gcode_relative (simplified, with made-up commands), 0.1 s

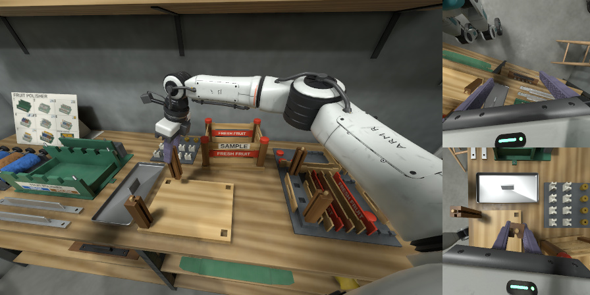R 600 5 180, 16 26 -95, 82 -57 -2, 32. L 381 381 297, 0 0 -100, 0 100 0, 128. Base. Camera 152 -29 526, 75 -27 -60, -34 -94 0

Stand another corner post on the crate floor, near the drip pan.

T1 G91 G1 X6.3 Y11.5 Z-2.2 A0.3 B-0.5 C2.2 S19.7
